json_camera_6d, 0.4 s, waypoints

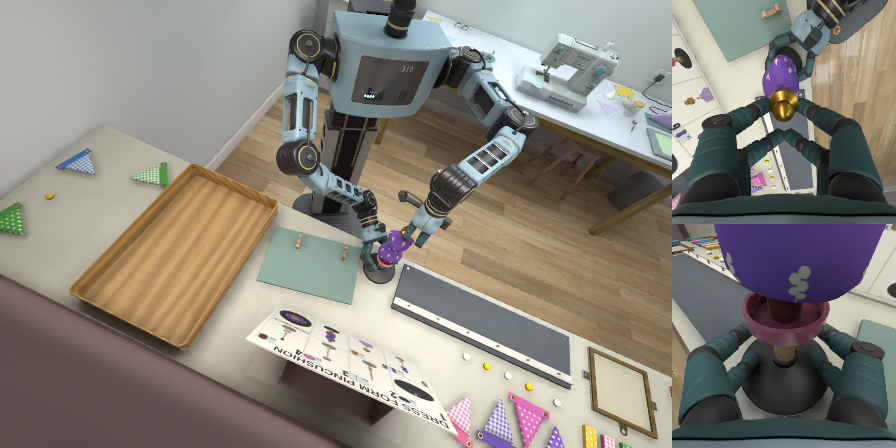R 155 134 1007, 28 95 -11, -92 23 -32, 59, tips 19 -38 131, 19 38 131, -19 38 131, -19 -37 131. L 210 31 812, -16 50 85, 54 -68 50, 21, tips 18 18 131, 19 -20 131, -19 -6 126, -19 7 127. Base. Camera 937, 16 -51 -85
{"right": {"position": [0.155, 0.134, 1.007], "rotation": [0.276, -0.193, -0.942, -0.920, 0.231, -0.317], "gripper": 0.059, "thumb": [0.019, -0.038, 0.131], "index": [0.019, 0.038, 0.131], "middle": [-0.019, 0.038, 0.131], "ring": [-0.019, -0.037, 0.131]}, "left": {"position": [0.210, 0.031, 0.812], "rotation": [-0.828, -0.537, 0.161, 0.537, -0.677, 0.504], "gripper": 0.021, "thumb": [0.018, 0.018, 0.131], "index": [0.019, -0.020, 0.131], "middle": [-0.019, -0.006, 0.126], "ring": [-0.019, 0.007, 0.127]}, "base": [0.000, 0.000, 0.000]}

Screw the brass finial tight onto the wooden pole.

{"right": {"position": [0.152, 0.138, 1.015], "rotation": [0.282, -0.178, -0.943, -0.920, 0.228, -0.319], "gripper": 0.059, "thumb": [0.019, -0.038, 0.131], "index": [0.019, 0.038, 0.131], "middle": [-0.019, 0.028, 0.130], "ring": [-0.019, -0.029, 0.131]}, "left": {"position": [0.207, 0.034, 0.811], "rotation": [-0.771, -0.601, 0.210, 0.615, -0.620, 0.487], "gripper": 0.007, "thumb": [0.019, 0.005, 0.127], "index": [0.019, 0.001, 0.123], "middle": [-0.019, -0.001, 0.124], "ring": [-0.019, 0.002, 0.124]}, "base": [0.000, 0.000, 0.000]}
